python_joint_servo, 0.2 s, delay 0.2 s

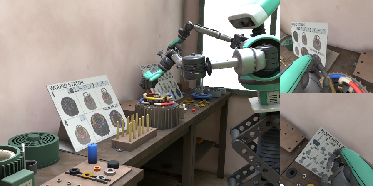R joints 143 83 -117 96 83 -80 27, 501 -473 1064, -12 3 -99, 96 -26 -12, 12, tips 18 28 107, 17 67 107, 7 43 74, -10 40 65, -22 39 59. L joints 90 19 -84 93 41 -90 116, 592 -18 937, 21 -27 -94, -79 -61 0, 0, tips 17 -37 106, 19 -52 108, 7 -45 64, -10 -43 57, -22 -41 52. Torso joints 220. Base. Camera 260 1711 1250, 21 -96 -18, -98 -21 1
right.servo_j([2.503, 1.441, -2.036, 1.670, 1.455, -1.405, 0.476])
right.gripper.move(0.012)
right.move_thumb(0.018, 0.028, 0.107)
right.move_index(0.017, 0.067, 0.107)
right.move_middle(0.007, 0.043, 0.074)
right.move_ring(-0.010, 0.040, 0.065)
right.move_little(-0.022, 0.039, 0.059)
left.servo_j([1.579, 0.331, -1.465, 1.622, 0.713, -1.578, 2.023])
left.gripper.move(0.000)
left.move_thumb(0.017, -0.037, 0.106)
left.move_index(0.019, -0.052, 0.108)
left.move_middle(0.007, -0.045, 0.064)
left.move_ring(-0.010, -0.043, 0.057)
left.move_little(-0.022, -0.041, 0.052)
torso.move(0.220)
base.move(0.000, 0.000, 0.000)

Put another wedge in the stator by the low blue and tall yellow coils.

right.move_thumb(0.017, 0.028, 0.107)
right.move_little(-0.021, 0.039, 0.059)
left.servo_j([1.553, 0.332, -1.509, 1.616, 0.686, -1.538, 2.057])
left.move_thumb(0.017, -0.039, 0.105)
left.move_index(0.019, -0.050, 0.107)
left.move_little(-0.021, -0.041, 0.052)
